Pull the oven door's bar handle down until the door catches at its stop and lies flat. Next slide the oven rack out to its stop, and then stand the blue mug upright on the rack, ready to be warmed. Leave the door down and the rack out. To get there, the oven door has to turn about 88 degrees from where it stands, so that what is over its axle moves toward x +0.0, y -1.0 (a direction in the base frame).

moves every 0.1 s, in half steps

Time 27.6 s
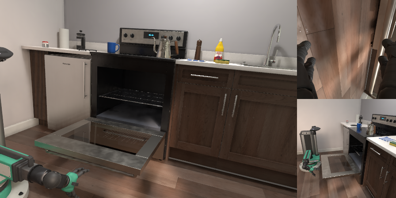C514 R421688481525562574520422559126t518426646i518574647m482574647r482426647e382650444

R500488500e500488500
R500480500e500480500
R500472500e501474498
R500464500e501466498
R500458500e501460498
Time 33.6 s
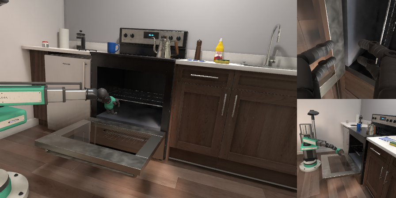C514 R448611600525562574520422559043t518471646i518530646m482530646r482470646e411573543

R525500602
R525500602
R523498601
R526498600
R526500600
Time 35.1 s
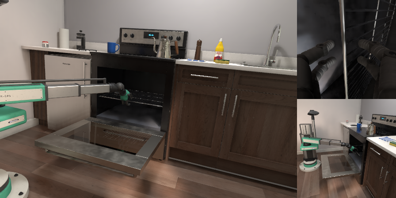C514 R467611666525562574520422559043t518471646i518530646m482530646r482470646e432573604

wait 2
Rt500504500i500495500m500496500r500505500
hold
Rm500496500
Rt500504500i500496500m500496500r500505500
Ri500496500m500496500r500505500
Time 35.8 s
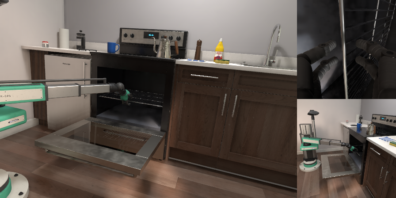C514 R467611666525562574520422559035t518475646i518525646m482526646r482475646e432573604

Rt500504500i500496500m500496500
Rt500504500i500496500m500496500r500505500
Ri500496500m500496500r500505500
Rt500504500i500496500m500496500
Rt500504500i500496500m500496500r500505500
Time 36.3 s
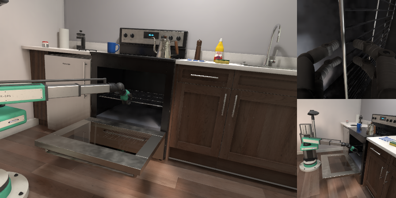C514 R467611666525562574520422559023t518480646i518519646m482520646r482482646e432573604

Ri500496500m500496500r500505500
Rt500504500i500496500m500496500r500505500
Ri500501500m500499500r500505500
Rt500504501i500501500m500501500r500505500
Rt500504501r500505500
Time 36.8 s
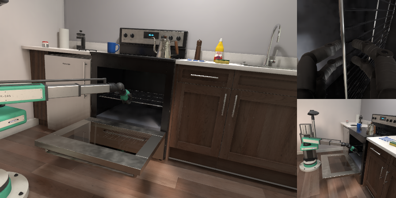C514 R467611666525562574520422559015t518487646i518518647m482518647r482489647e432573604

Rt500504500r500505500
Rr500500499
Rt500504498i500493498m500493498r500507497
Rt500508496i500486495m500486495r500513494
Rt500511495i500482493m500482493r500518492
R495500488m500484494r500517492
R488500468t500511495i500484494
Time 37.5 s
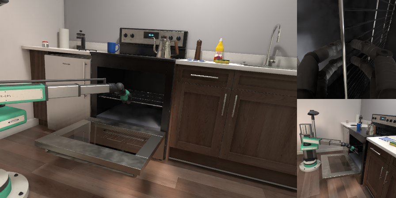C514 R466611664525562575520421559010t518489646i518516646m482516646r482491647e432573603

R481502445i500485494r500517491
R476502429m500486495
R473502415
R470502407
R468502403
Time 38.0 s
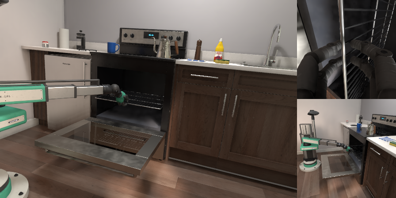C514 R460611644525561575520421558010t518489647i518515646m482515646r482491647e425573585

R468502403
R467502405
R469502406i500487495m500488495
R469502406
R470502407
